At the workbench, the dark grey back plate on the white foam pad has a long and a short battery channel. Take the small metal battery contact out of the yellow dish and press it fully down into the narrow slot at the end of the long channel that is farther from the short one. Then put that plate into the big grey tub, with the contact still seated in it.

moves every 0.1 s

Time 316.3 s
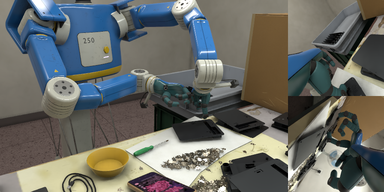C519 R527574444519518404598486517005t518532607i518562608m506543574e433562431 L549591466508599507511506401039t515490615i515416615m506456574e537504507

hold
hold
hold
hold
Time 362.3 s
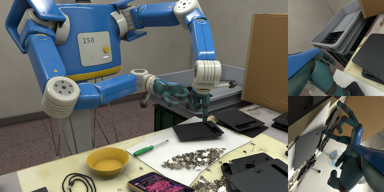C519 R527574444519518404598486517005t518532607i518562608m506543574e433562431 L549593469508600505511504401052t514502624i515405625m506465576e540504509

L499498501
L499497501
L499495501e497498497
L499494501e497497497
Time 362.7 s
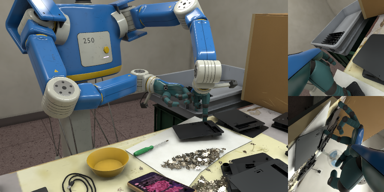C519 R527574444519518404598486517005t518532607i518562608m506543574e433563431 L549592469508599506511505401051t515502624i515405625m506465576e539504509

L498493501
L497492500
L497489499
L497488498
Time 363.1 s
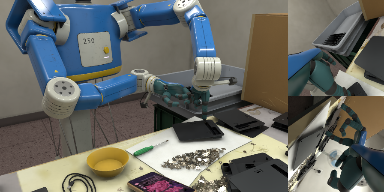C519 R527574444519518404598486517005t518532607i518562608m506543574e433563431 L548589468508599507511506401051t515501625i515405625m506465576e539502509

L497488498
L497492499
hold
hold
